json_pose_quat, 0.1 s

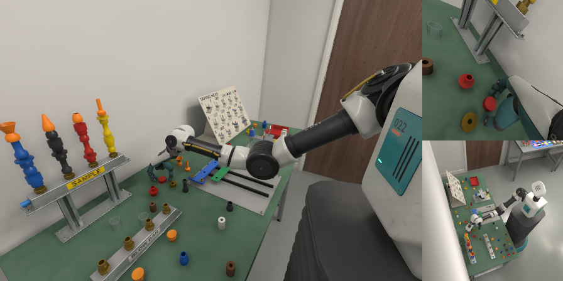R 666 -239 12, 0 0 -100, 97 26 0, 48, tips 15 15 124, 24 78 125, 6 78 125, -10 40 67, -21 39 60. Base. Camera 268 314 510, 27 -85 -44, -95 -30 -1
{"arm": {"position": [0.666, -0.239, 0.012], "rotation": [0.002, -0.608, -0.794, 0.001], "gripper": 0.048, "thumb": [0.015, 0.015, 0.124], "index": [0.024, 0.078, 0.125], "middle": [0.006, 0.078, 0.125], "ring": [-0.010, 0.040, 0.067], "little": [-0.021, 0.039, 0.060]}, "base": [0.000, 0.000, 0.000]}

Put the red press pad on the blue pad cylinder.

{"arm": {"position": [0.666, -0.239, 0.013], "rotation": [0.001, -0.609, -0.794, 0.001], "gripper": 0.046, "thumb": [0.015, 0.018, 0.124], "index": [0.024, 0.076, 0.125], "middle": [0.006, 0.076, 0.125]}}
